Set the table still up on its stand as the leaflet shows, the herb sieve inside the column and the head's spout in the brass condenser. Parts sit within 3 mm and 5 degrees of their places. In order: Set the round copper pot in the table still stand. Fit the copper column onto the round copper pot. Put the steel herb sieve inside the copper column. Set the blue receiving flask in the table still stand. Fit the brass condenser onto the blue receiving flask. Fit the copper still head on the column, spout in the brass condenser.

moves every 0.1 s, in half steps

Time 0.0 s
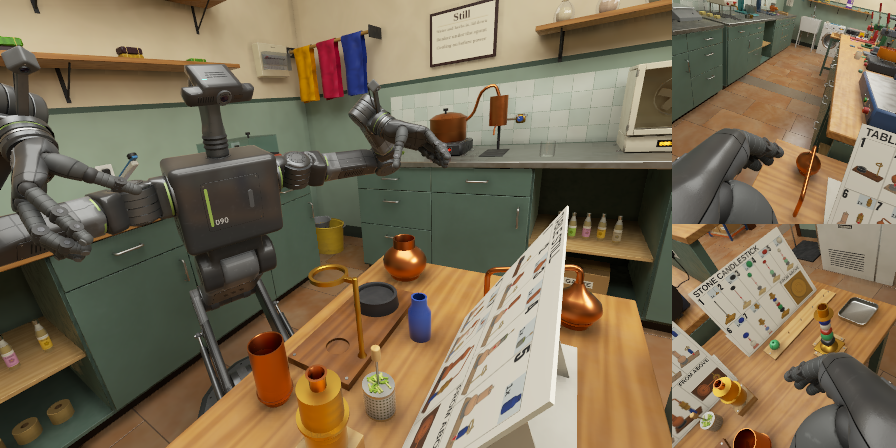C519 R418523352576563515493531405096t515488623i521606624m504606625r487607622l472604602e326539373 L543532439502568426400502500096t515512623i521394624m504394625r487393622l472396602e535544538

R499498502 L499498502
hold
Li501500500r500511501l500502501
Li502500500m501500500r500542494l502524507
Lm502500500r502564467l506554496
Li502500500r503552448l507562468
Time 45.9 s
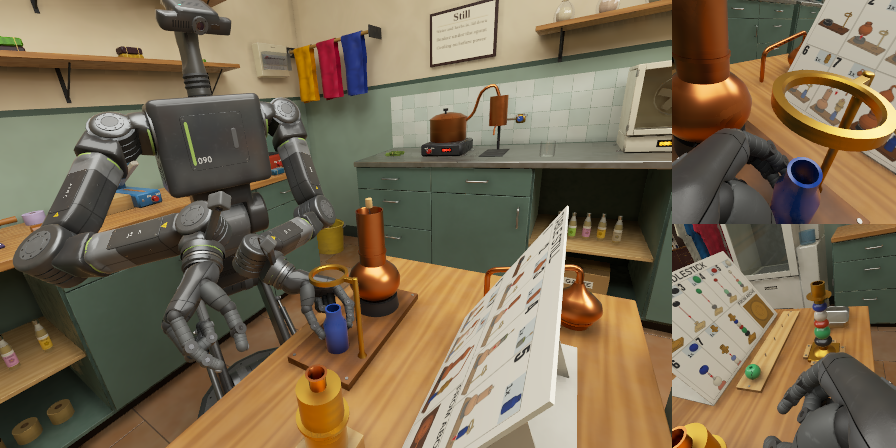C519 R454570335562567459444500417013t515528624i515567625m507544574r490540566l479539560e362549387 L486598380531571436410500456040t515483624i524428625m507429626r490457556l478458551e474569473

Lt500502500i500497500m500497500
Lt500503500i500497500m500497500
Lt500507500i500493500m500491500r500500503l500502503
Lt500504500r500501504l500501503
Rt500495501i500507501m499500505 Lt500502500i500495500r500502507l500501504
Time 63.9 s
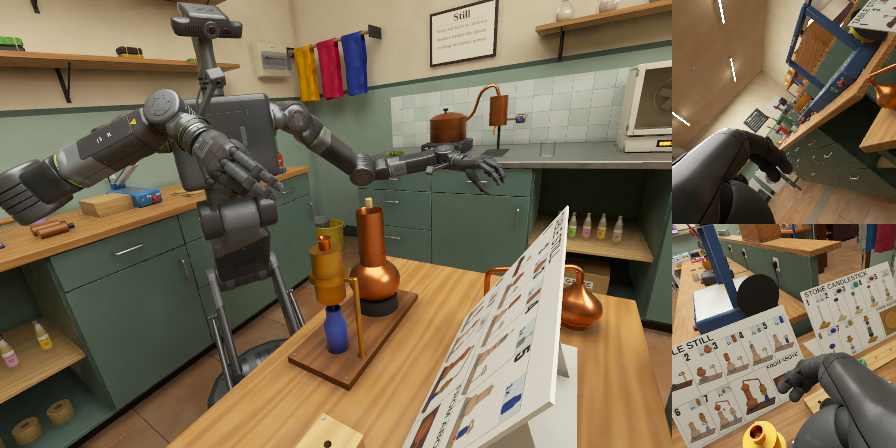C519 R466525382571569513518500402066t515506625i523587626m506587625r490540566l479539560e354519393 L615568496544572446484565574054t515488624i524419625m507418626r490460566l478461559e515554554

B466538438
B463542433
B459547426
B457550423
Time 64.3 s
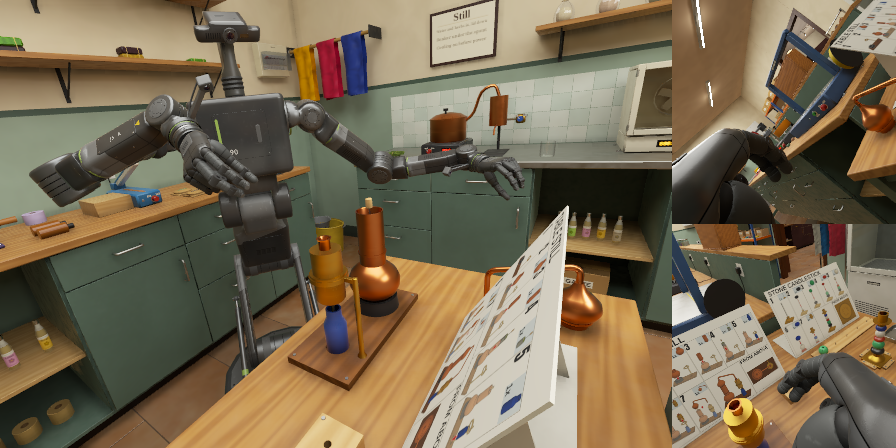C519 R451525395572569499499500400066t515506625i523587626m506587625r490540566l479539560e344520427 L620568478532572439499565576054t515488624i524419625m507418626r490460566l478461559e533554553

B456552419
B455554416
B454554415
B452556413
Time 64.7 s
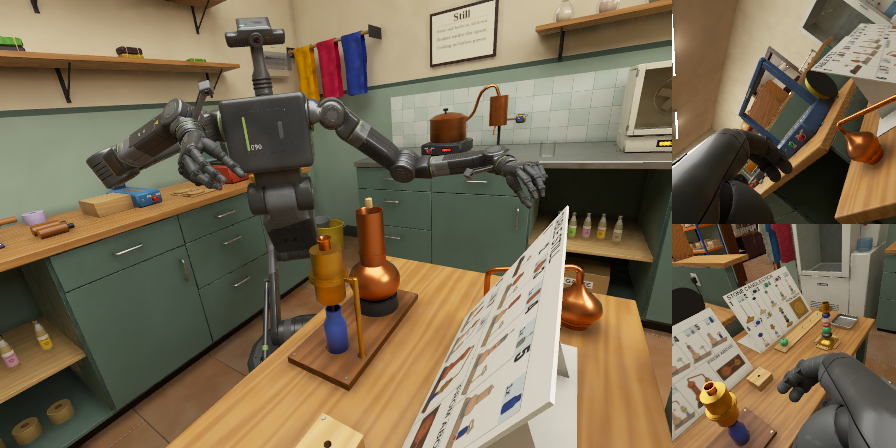C519 R438525415570569481474500403066t515506625i523587626m506587625r490540566l479539560e341520471 L621568454516572433517565574054t515488624i524419625m507418626r490460566l478461559e555554549

B453555414
B454554416
B455553418
B457551420
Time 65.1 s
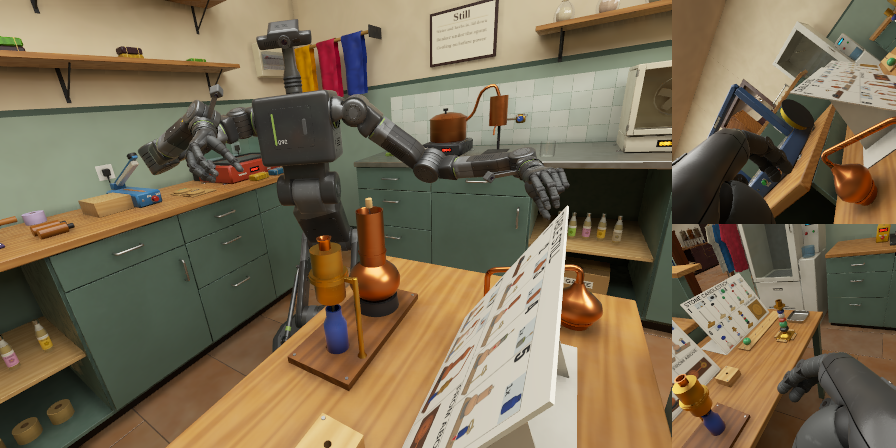C519 R429525438563569465452500412066t515506625i523587626m506587625r490540566l479539560e349520516 L617568431500572431535565567054t515488624i524419625m507418626r490460566l478461559e575554538

B459548425
B461545430
B464541436
B468536442
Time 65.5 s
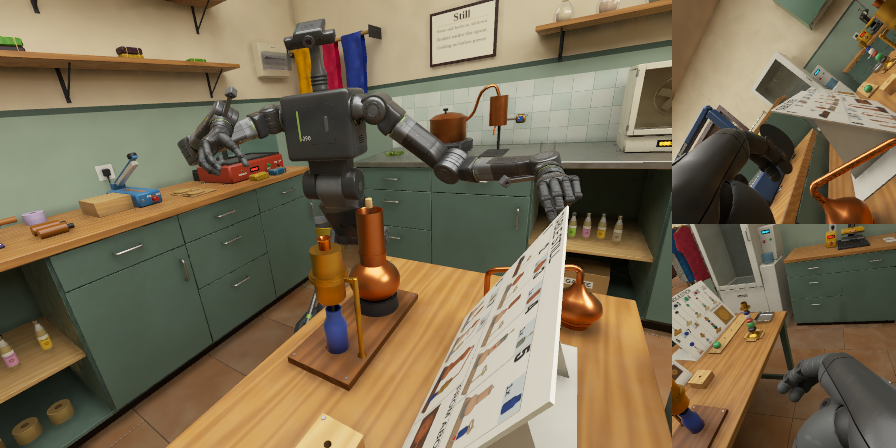C519 R427525457555569453435500424066t515506625i523587626m506587625r490540566l479539560e364520551 L609568413486572432547565559054t515488624i524419625m507418626r490460566l478461559e590554526

B472532449
B476527457
B479522464
B484516473
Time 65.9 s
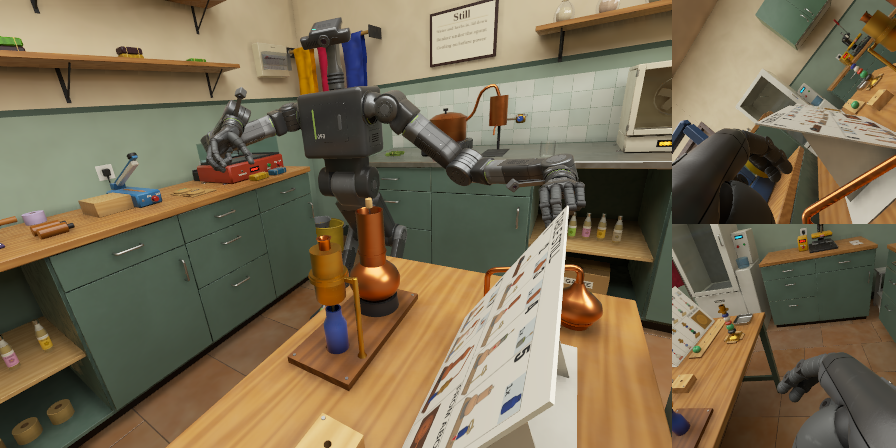C519 R427525469549569447427500432066t515506625i523587626m506587625r490540566l479539560e377520571 L602568403478572434554565553054t515488624i524419625m507418626r490460566l478461559e598554517

B489511482
B495505492
hold
hold
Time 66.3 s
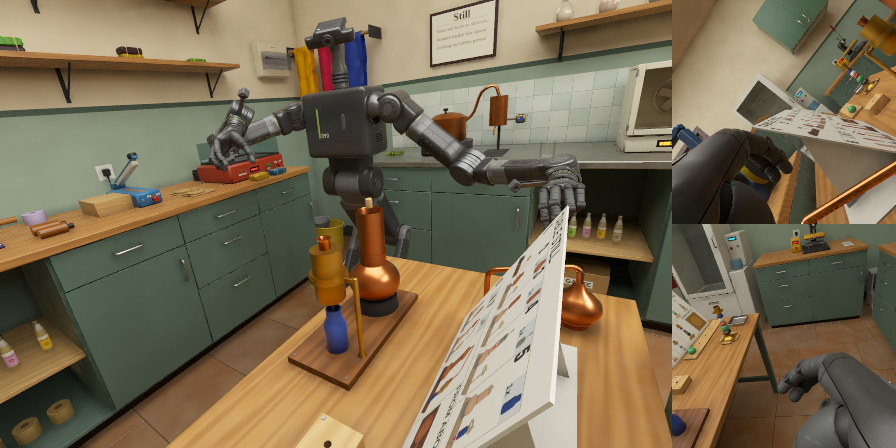C519 R427525471548569446425500434066t515506625i523587626m506587625r490540566l479539560e381520576 L601568402476572435555565552054t515488624i524419625m507418626r490460566l478461559e600554515

hold
hold
hold
hold
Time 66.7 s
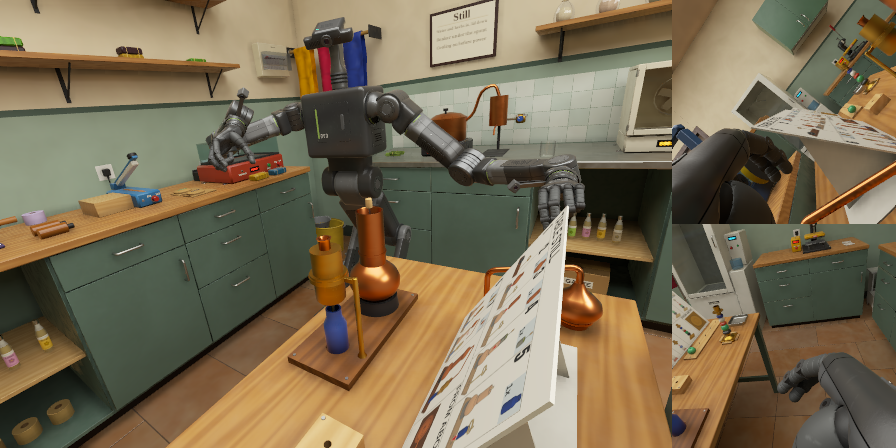C519 R427525471548569446425500434066t515506625i523587626m506587625r490540566l479539560e381520576 L601568402476572435555565552054t515488624i524419625m507418626r490460566l478461559e600554515

hold
hold
hold
hold
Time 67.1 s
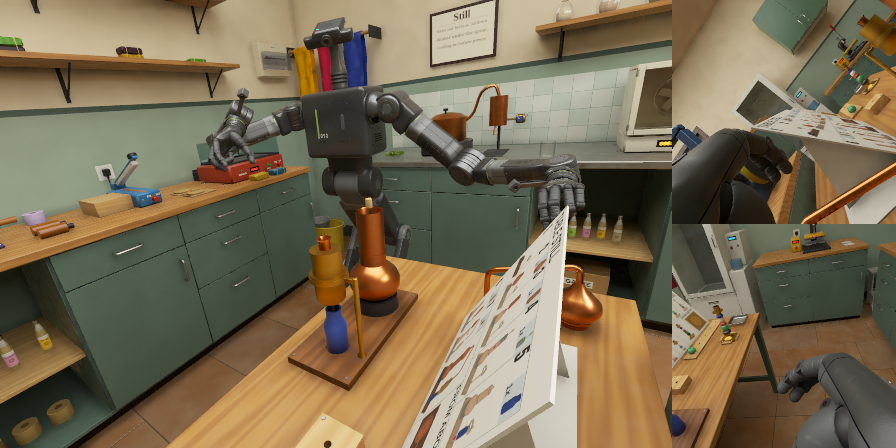C519 R427525471548569446425500434066t515506625i523587626m506587625r490540566l479539560e381520576 L601568402476572435555565552054t515488624i524419625m507418626r490460566l478461559e600554515

L491510495t500499500i500501500m500501500
L486522488t500493500i500507500m500507500
L484528484t500488500i500512500m500512500
L488520484t500488500i500512500m500512500
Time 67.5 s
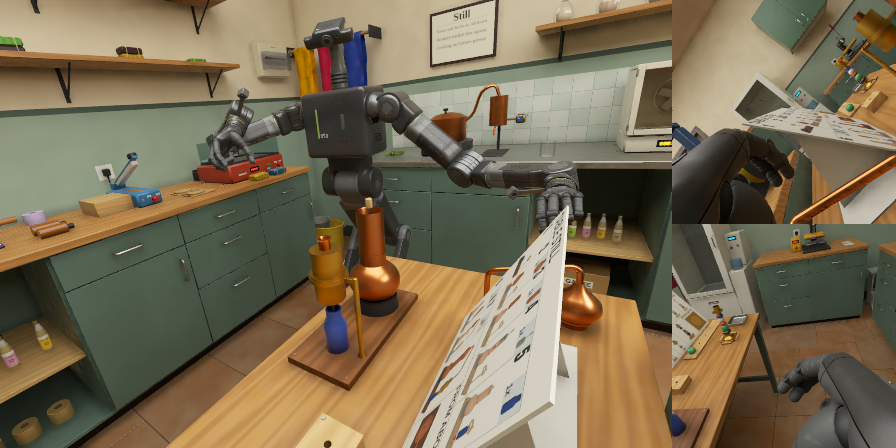C519 R427525471548569446425500434066t515506625i523587626m506587625r490540566l479539560e381520576 L599573399476572435555565552037t515480625i524427626m507427626r490460566l478461559e598555513

L492510491t500498500i500501500m500502500
L498502496t500493498i499503499m500504498r500499499l501500499
Lt500498500i500502500m500502500r500499500l501500500
Lt500497500i500504500m500503500
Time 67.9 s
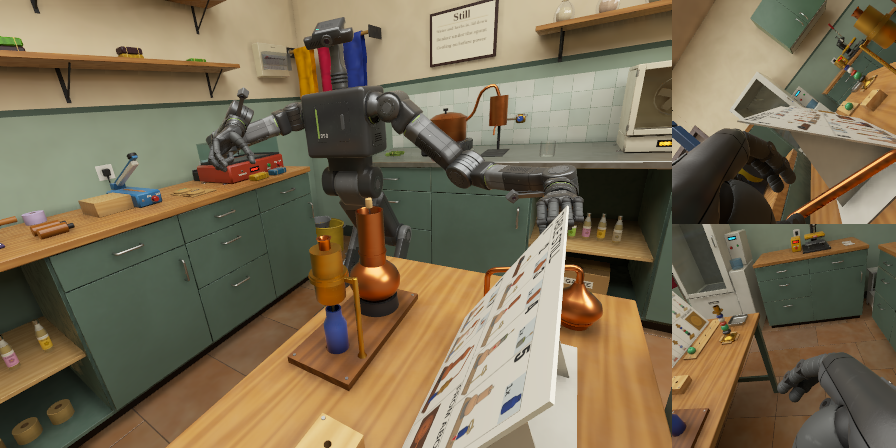C519 R427525471548569446425500434066t515506625i523587626m506587625r490540566l479539560e381520576 L598574398476572435555565552027t515474624i524432625m507432625r490459565l479461559e597555511

Lt501494499i500504499m500504499r500500498l500500499
L494504494t500497500i500504500m500504500r500500501l500500501
L489520482499502497500i500501500m500501500r500501500l499500500
L486532473t500496499i500502500m500502500r500500499l500500499
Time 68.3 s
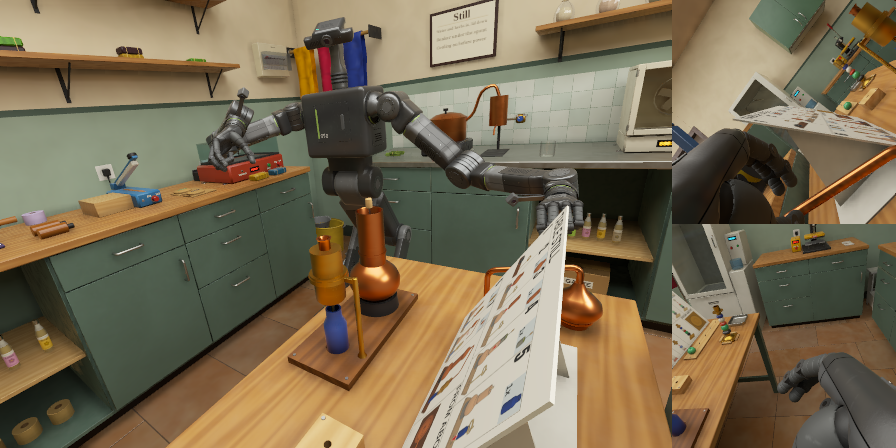C519 R427525471548569446425500434066t515506625i523587626m506587625r490540566l479539560e381520576 L597576396476572435556565551021t515471624i524435625m507435625r490460566l479461559e596555509

L486536469t500498500i500503500m500503500r500500501l500500501
L488526477t500497500i500504500m500504500l500500501
L493512489i500504500m500504500l500500501
L498500499500500500500t499498500i500504500m500504500
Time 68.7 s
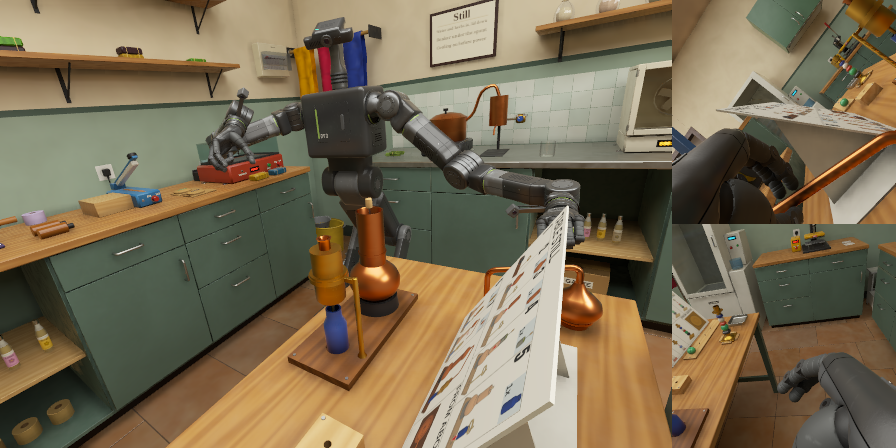C519 R427525471548569446425500434066t515506625i523587626m506587625r490540566l479539560e381520576 L595581392476572435556565551013t516468624i524439625m507439625r490460566l478461560e592553503

Lt499498500i500504500m500504500
Lt500497500i500504500m500504500
Li500505500m500505500
Lt500501500i500501500m499500500
Lt501496499i499502499m499502499r500500499l500500499
Lt501490497i499504498m499504497r500500497l501500497
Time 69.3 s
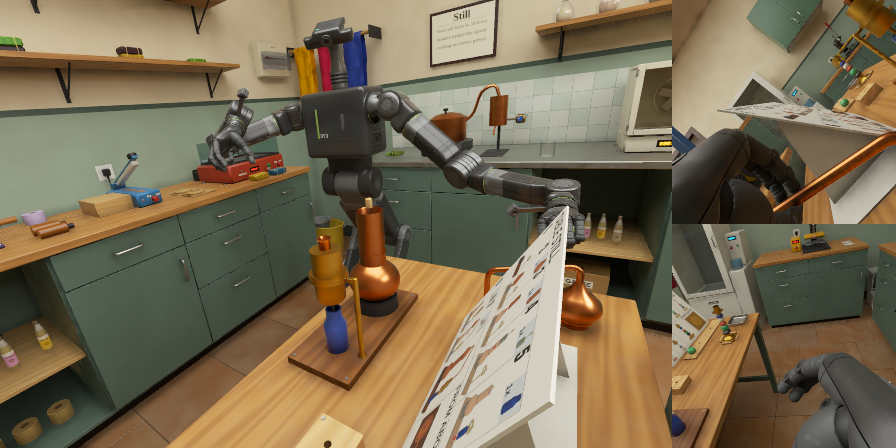C519 R427525471548569446425500434066t515506625i523587626m506587625r490540566l479539560e381520576 L596581392476572435556565551009t515467624i524442626m506442625r490460566l478461560e592553503

Lt501486496i499506498m500506497
Lt501488496i499506498r500500497l501499497
L498494503t501488496i499507497m500507497r500500497l501500497
L496472502500496500500
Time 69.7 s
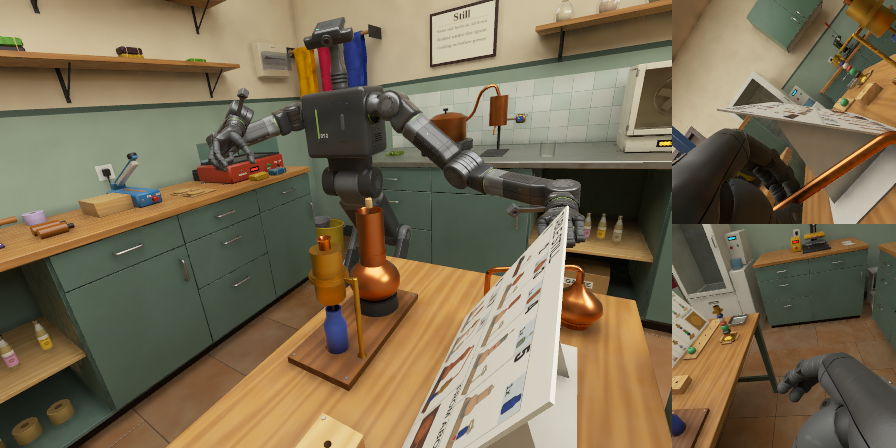C519 R427525471548569446425500434066t515506625i523587626m506587625r490540566l479539560e381520576 L596581392476572435556565551007t515464624i524443625m506443625r491460562l479460556e592553503

L496442502500490500500r499500497l500500498
L494410503500478500500t501491497i499504499m500504498r499500497l500500498
L487398506501468498500t501496499i499502500m500501500l500500498e542500559
L477396512498464499500r500499497l500499498e551488560
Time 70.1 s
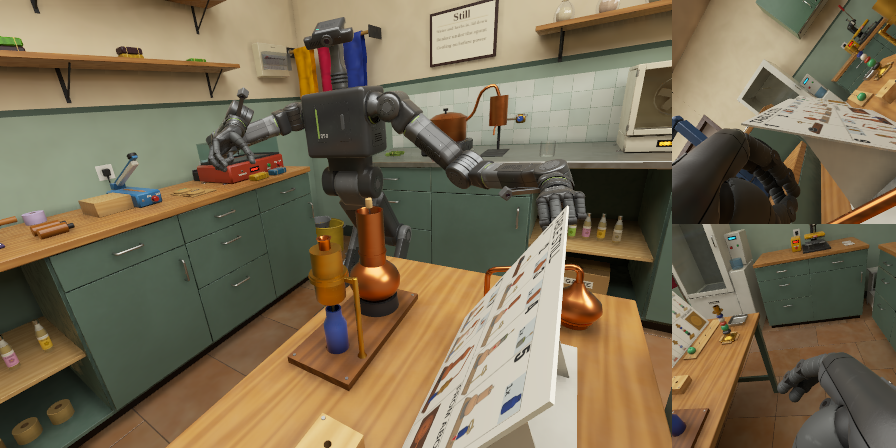C519 R427525471548569446425500434066t515506625i523587626m506587625r490540566l479539560e381520576 L595567392485573433550564559000t516457621i523447624m506448623r490460559l479461553e597555511

L472416512498472499500t499504503i501500502m500500503r500500507l500500506e540484539
L482454508t499503503i501501501m500501502e518492517
L492482502499496502500t500502502i501502501m500502501l500501506e503500502
Lt500497501i500503500m500502500
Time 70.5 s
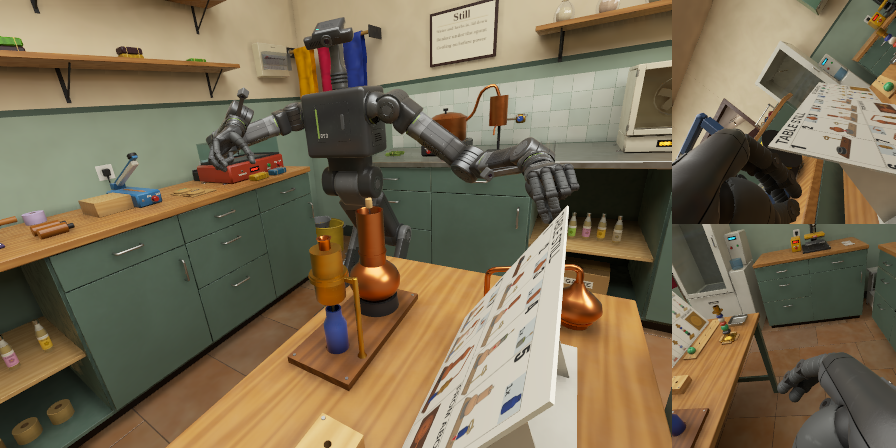C519 R427525471548569446425500434066t515506625i523587626m506587625r490540566l479539560e381520576 L592557393494573431542564564000t515460624i524448625m506448625r490460566l479461559e602552516

Lt501496499i499502499m500502499
L499498502t501490497i498505498m500505498r500499498l501500498
Lt501487495i498507498m499507497r500500497
Lt500496499i500503500m500503500r500500497l501499497
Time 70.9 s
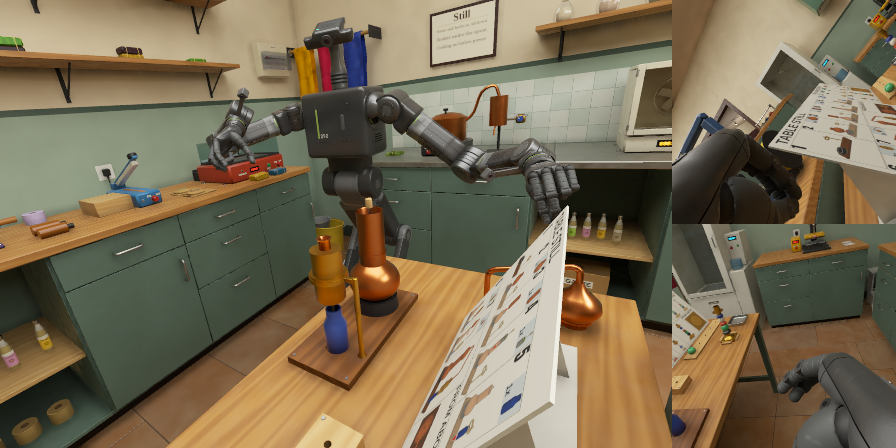C519 R427525471548569446425500434066t515506625i523587626m506587625r490540566l479539560e381520576 L592557393494572431542564564000t515457624i523449625m506450625r490460564l479461558e602553516

L501504505500502500500t500498499i500502499m500501499r500500498
L513524517500512500500t500503500i501495500m500495500r500499500l501500500
L525548528500522500500t500510500i501488501m500489500r500500502l500500502
L534564538499530502500t500514500i502485500m500483501l500501502
